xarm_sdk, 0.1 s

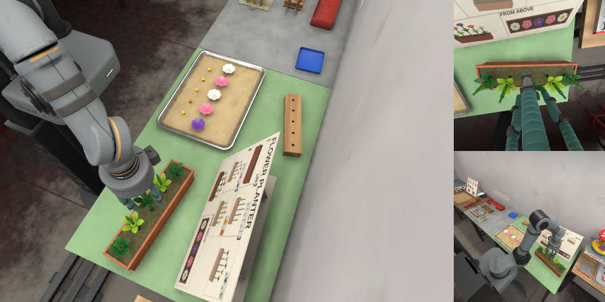R 447 -197 160, 1 0 -100, 58 -82 0, 56. Base. Camera 715 -353 871, -15 45 -88, 93 37 3
arm.set_servo_cartesian([447.4, -197.0, 160.1, -180.0, -0.4, 35.3])
arm.set_gripper_position(374)
base.move(0.0, 0.0, 0.0)

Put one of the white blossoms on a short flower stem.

arm.set_servo_cartesian([447.2, -197.1, 160.5, -180.0, -0.4, 35.3])
arm.set_gripper_position(398)
base.move(0.0, -0.2, 0.0)
